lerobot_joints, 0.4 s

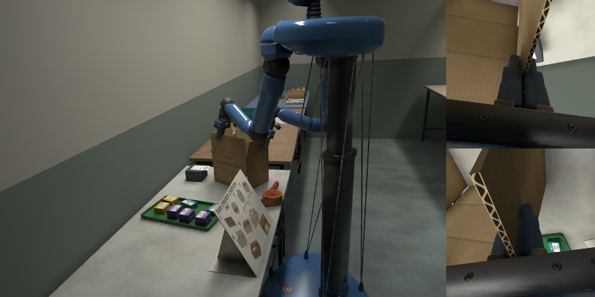R joints -35 -11 124 0 -91 -57, 372 -10 253, 31 22 -93, -95 1 -31, 7. L joints -16 19 98 -7 -97 14, 591 100 301, 34 3 -94, 0 100 3, 7. Torso joints 831. Base. Camera -817 1428 850, 69 -66 -30, -71 -71 -7
{"right_j1.pos": -35.0, "right_j2.pos": -11.1, "right_j3.pos": 123.6, "right_j4.pos": 0.1, "right_j5.pos": -90.7, "right_j6.pos": -56.6, "right_grip.pos": 8, "left_j1.pos": -15.6, "left_j2.pos": 18.5, "left_j3.pos": 97.7, "left_j4.pos": -6.9, "left_j5.pos": -97.2, "left_j6.pos": 13.5, "left_grip.pos": 8, "t1.pos": 831.3, "forward.pos": 0.0, "left.pos": 0.0, "turn_left.pos": 0.0}

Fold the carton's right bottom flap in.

{"right_j1.pos": -35.2, "right_j2.pos": -11.1, "right_j3.pos": 123.8, "right_j4.pos": -0.1, "right_j5.pos": -90.8, "right_j6.pos": -56.2, "right_grip.pos": 1, "left_j1.pos": -15.7, "left_j2.pos": 18.4, "left_j3.pos": 97.5, "left_j4.pos": -7.1, "left_j5.pos": -97.0, "left_j6.pos": 14.1, "left_grip.pos": 54, "t1.pos": 831.1, "forward.pos": -0.1, "left.pos": 0.0, "turn_left.pos": 0.0}
